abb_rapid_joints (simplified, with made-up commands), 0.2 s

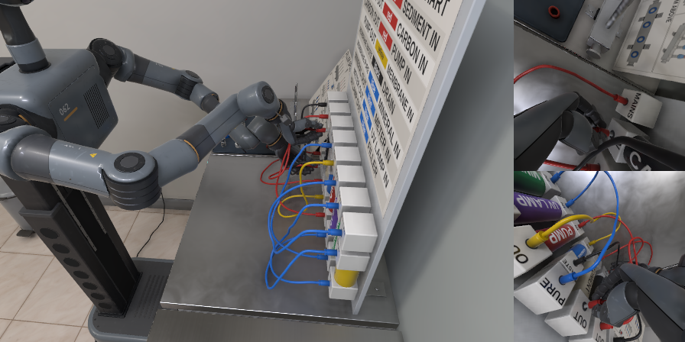R joints 78 29 -72 83 51 -54 -124, 740 91 273, 89 43 -15, -18 3 -98, 3, tips 14 37 123, 24 59 126, 6 55 125, -13 47 120. L joints 43 41 -58 84 26 -53 -150, 741 167 76, 91 -32 -26, 14 -36 92, 3, tips 16 -38 123, 25 -60 125, 6 -55 125, -13 -50 121. Torso joints 767. Base. Camera 661 -669 791, -10 74 -67, 99 10 -3
T_ROB_R: MoveAbsJ [78.3,29.4,-71.5,82.8,51.4,-54.3,-123.6], v10, fine, tool0;
T_ROB_R: g_MoveTo 3.2;
T_ROB_R: Set_thumb [14.5,37.1,123.2];
T_ROB_R: Set_index [24.5,58.5,125.9];
T_ROB_R: Set_middle [5.6,55.0,124.9];
T_ROB_R: Set_ring [-12.6,47.3,120.1];
T_ROB_L: MoveAbsJ [43.1,41.1,-58.2,83.9,26.2,-52.8,-149.9], v10, fine, tool0;
T_ROB_L: g_MoveTo 2.8;
T_ROB_L: Set_thumb [16.1,-38.4,123.2];
T_ROB_L: Set_index [24.6,-59.9,125.5];
T_ROB_L: Set_middle [5.6,-55.4,124.7];
T_ROB_L: Set_ring [-12.9,-50.4,121.1];
Set_torso [767.2];
Set_base [0.0,0.0,0.0];

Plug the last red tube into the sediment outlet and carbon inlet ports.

T_ROB_R: MoveAbsJ [78.6,28.5,-71.6,80.8,52.1,-53.5,-124.7], v40, fine, tool0;
T_ROB_R: g_MoveTo 0.0;
T_ROB_R: Set_thumb [19.5,62.1,113.2];
T_ROB_R: Set_index [23.5,40.5,118.9];
T_ROB_R: Set_middle [5.6,48.0,120.9];
T_ROB_R: Set_ring [-12.6,46.6,119.4];
T_ROB_L: MoveAbsJ [43.9,40.3,-58.4,81.9,26.8,-52.1,-150.5], v40, fine, tool0;
T_ROB_L: g_MoveTo 0.0;
T_ROB_L: Set_thumb [20.1,-63.4,112.2];
T_ROB_L: Set_index [22.6,-41.9,118.5];
T_ROB_L: Set_middle [5.6,-47.4,120.7];
T_ROB_L: Set_ring [-13.0,-50.3,121.1];
